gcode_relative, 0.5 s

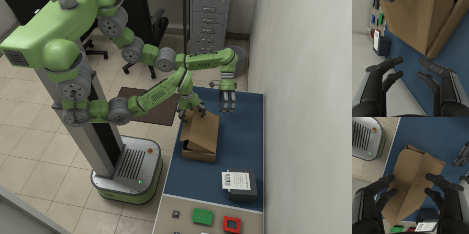R 490 -30 149, 17 7 -98, 89 42 18, 65, tips 19 -41 146, 18 40 146, -18 40 147, -18 -41 146. L 640 57 119, 10 -70 -71, -36 64 -68, 31, tips 18 24 146, 18 -24 147, -18 -24 147, -18 23 146. Base. Camera 607 -771 1091, -16 60 -79, 98 21 -5

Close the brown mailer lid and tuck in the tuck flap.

T1 G91 G1 X0.7 Y-0.1 Z-3.4 A0.0 B0.0 C0.0 S64.9
T1 M100 (ring) 0.0 1.3 0.7
T2 G91 G1 X18.9 Y-78.4 Z-25.1 A4.1 B-14.2 C-15.6 S31.7
